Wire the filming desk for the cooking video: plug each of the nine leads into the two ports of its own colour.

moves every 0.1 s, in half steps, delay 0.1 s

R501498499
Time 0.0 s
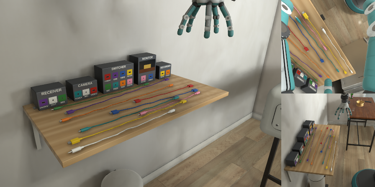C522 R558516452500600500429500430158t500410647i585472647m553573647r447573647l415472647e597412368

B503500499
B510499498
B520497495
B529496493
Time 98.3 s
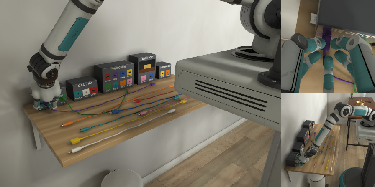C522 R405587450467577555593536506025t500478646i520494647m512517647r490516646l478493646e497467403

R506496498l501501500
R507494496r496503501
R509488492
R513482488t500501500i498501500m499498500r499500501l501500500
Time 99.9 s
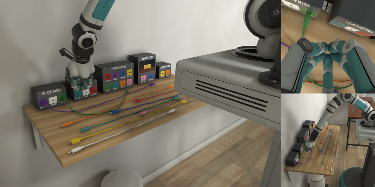C522 R438574465474588540596520518008t500487646i511496645m507509645r493510645l488496645e516442415

R580500566496490498500t500498501
R578502567499492499500l499500501
R578506567500492500500
R577506568501492501500
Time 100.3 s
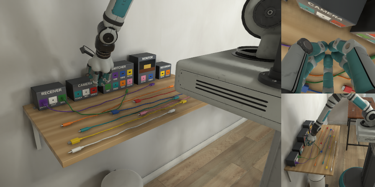C522 R454575480473590535595519524012t500486647i513496647m508511647r492512647l487496647e524438424

R577506568503494500500
R574506568504494502500
R567508564502494506500
R562508558502494509500
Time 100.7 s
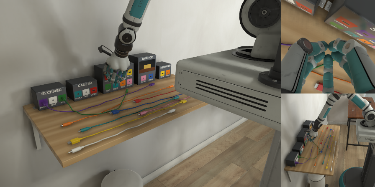C522 R470577495470589535594520529013t500486647i513496647m508511647r492512647l487496647e532438433

R560510556505494506500
R564512561508494501500
R566516565510496496500
R565518568511496498500
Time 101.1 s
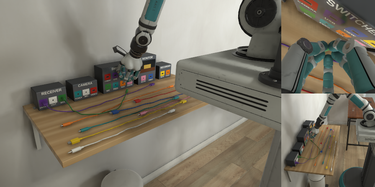C522 R483579509465586536591522535013t500486647i513496647m508511647r492512647l487496647e539440442

R560522567511494501500
R554526564511494501500
R543528555510496502500
R529526541507498502500
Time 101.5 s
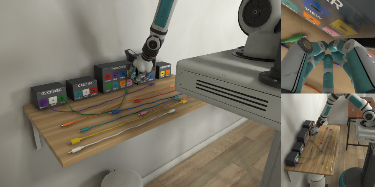C522 R495585523464584541590519540013t500486647i513496647m508511647r492512647l487496647e544445451

R517520528
R508512515
R504506507
hold
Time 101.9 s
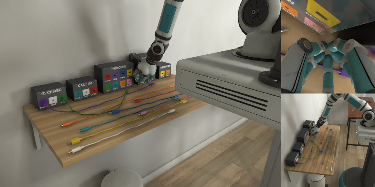C522 R499590530463582543589518542013t500486647i513496647m508511647r492512647l487496647e546451456

hold
hold
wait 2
R500498497
hold
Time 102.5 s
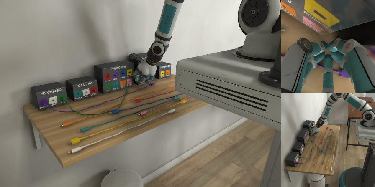C522 R499590531463582544589518541013t500486647i513496647m508511647r492512647l487496647e546451456

hold
hold
R501506499
R501514499
R501520499
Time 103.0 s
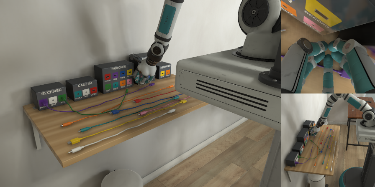C522 R499591530463582544589518541013t500486647i513496647m508511647r492512647l487496647e546452456

R501524499
R501518499
R503510497
R505506493
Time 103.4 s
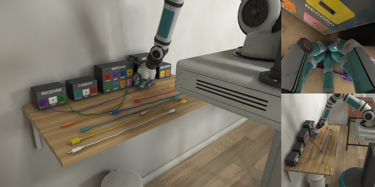C522 R499595531463582544589518541012t500486647i513496647m508511647r493511646l488496646e545455458

R511504488
R520504477r497501501l497500501
R527502468
R532502461r496502502l495500502
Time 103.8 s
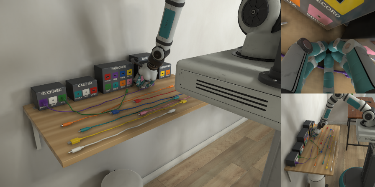C522 R501596528463582544589518541011t500486647i513496647m509511647r494510645l489496645e545454458

R532502461r495502502
R531502462l495500502
R529502463r495503502l495500502
R529502463l494500503
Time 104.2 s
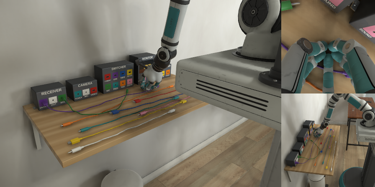C522 R507595520463582544589518541011t500486647i513496647m508511647r493510646l488495646e548451457

R526502466r495503503
R520498477r495503503
R511492488r494503503l494500503
R506478495r495503502
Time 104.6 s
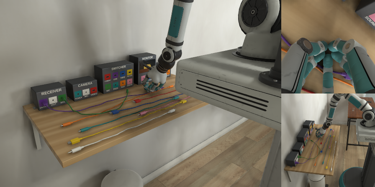C522 R512595515463582544589518541012t500486647i513496647m508511647r491511647l486495647e549448456

R503464495t500499500i501499500m501501500r496504501l495500501
R512452484t500496500i505498500m503504500r499504499l497499499
R523452472t500494500i507498500m504505500r500504499l497498498
R526458472r500503499
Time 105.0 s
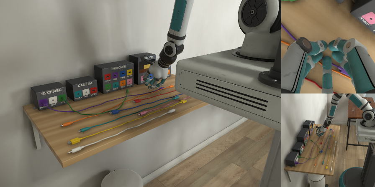C522 R514587513463582544589518541019t500483647i515495647m509513647r487515648l481495648e551442452

R520468477t500497500m502503500l499499499
R511482488
hold
R501500499
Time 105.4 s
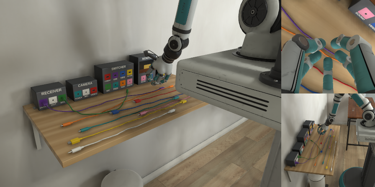C522 R517582509463582544589518541026t500479647i520494647m512517647r487517647l480494646e555436447

hold
hold
R500494497
R497490497497502500500
R490488495493504501500
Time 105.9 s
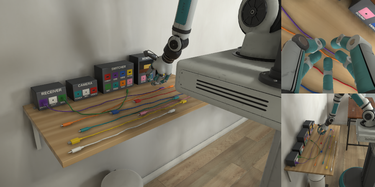C522 R517582509463582544589518541026t500479647i520494647m512517647r487517647l480494646e555436447

R483488493490508501500
R477490489486514496500
R468492488482520492500
R461494486482524486500
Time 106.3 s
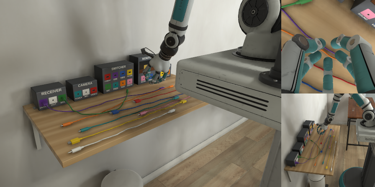C522 R513580507466585540592520534026t500479647i520494647m512517647r487517647l480494646e553434444

R458498483484526482500
R464500481488522484500
R474502486496518490500
R478502490502518493500
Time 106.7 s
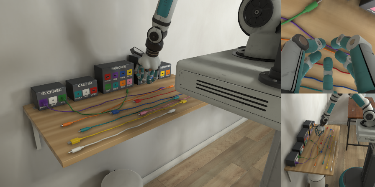C522 R505579504483593534598512515026t500479647i520494647m512517647r487517647l480494646e545434440

R476502492502518493500
R474502489505518490500
R472504487509520489500
R474504489513518491500
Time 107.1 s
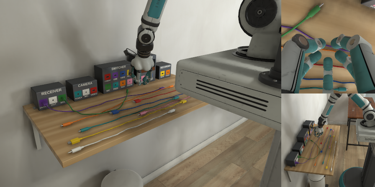C522 R500580502494593537600506502026t500479647i520494647m512517647r487517647l480494646e539436437

R479506489515514492500
R482506492517512495500
R482506492523512499500
R484506491525510502500
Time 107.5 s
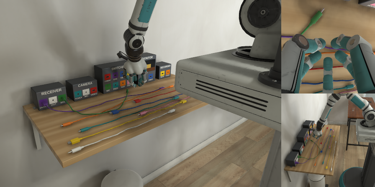C522 R495582500504588547600500491026t500479647i520494647m512517647r487517647l480494646e531439434

R484506491524508506500
R484508491524508508500
R485510492523506511500
R485512495523504514500
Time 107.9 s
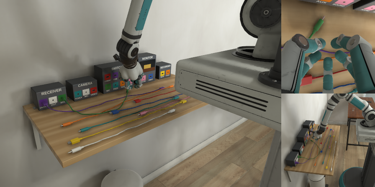C522 R490583499505578562599506485026t500479647i520494647m512517647r487517647l480494646e524443431

R486512496520504517500
R489512497516504515500
R492510497512502513500
R496510498508500509500
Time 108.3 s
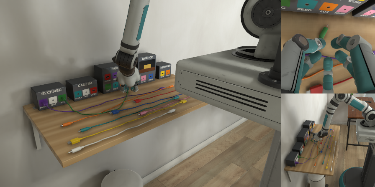C522 R487586498499569573597519484026t500479647i520494647m512517647r487517647l480494646e519448431

R497506500504500504500
R500502500
hold
hold
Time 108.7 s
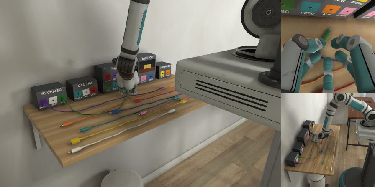C522 R485587498496566575596523484026t500479647i520494647m512517647r487517647l480494646e517451431

hold
hold
R504498502
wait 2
R504500502
R501502510
